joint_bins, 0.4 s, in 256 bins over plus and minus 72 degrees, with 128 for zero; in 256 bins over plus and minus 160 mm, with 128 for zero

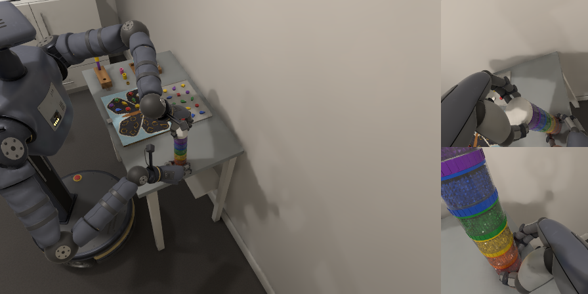R joints 28 34 -47 112 22 -48 88, 544 -31 22, 16 75 -65, 98 -20 0, 40, tips 16 16 124, 24 73 125, 6 70 125, -10 43 56, -22 42 51. L joints 113 -1 -103 78 86 -106 127, 545 -19 221, 1 0 -100, -58 -81 -1, 41, tips 15 -18 124, 24 -74 125, 5 -74 125, -10 -40 61, -21 -40 55. Torso joints 622. Base. Camera 599 -685 1021, 9 60 -79, 99 0 11

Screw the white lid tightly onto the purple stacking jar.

156 138 105 106 207 150 61 67 128 128 128 128 128 128 128 128 128 128 128 128 128 128 128 128 155 132 160 109 171 64 71 128 128 128 128 128 128 128 128 128 128 127 125 128 127 126 128 128 128 128
